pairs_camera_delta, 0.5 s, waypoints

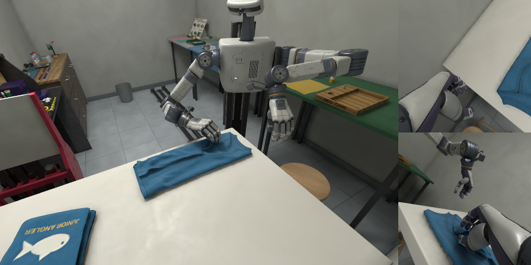R 74 29 856, 59 79 18, 64 -33 -69, 17, tips 15 31 124, 21 63 125, 4 64 125, -13 61 122, -28 64 110. L 293 5 758, 5 81 58, -4 -58 81, 42, tips 15 -18 124, 21 -75 126, 4 -76 125, -12 -76 122, -27 -78 109. Base. Camera 1362, -5 -81 -58

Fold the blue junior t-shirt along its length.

R: position x=-8 y=-4 z=+2 rotation rx=+2.0 ry=-0.2 rz=+2.8 grip=-1 thumb thumb_x=+0 thumb_y=+0 thumb_z=+1 index index_x=+0 index_y=+0 index_z=+0 middle middle_x=+0 middle_y=+0 middle_z=+1 ring ring_x=+0 ring_y=+1 ring_z=+0 little little_x=+0 little_y=+1 little_z=+0 | L: rotation rx=+0.1 ry=-0.1 rz=-0.1 grip=+1 thumb thumb_x=+0 thumb_y=+0 thumb_z=+0 index index_x=+0 index_y=+1 index_z=+0 middle middle_x=+0 middle_y=+0 middle_z=+0 ring ring_x=+0 ring_y=+0 ring_z=+0 little little_x=+0 little_y=+0 little_z=+0 | base forward=+0 left=+0 turn_left=+0.0
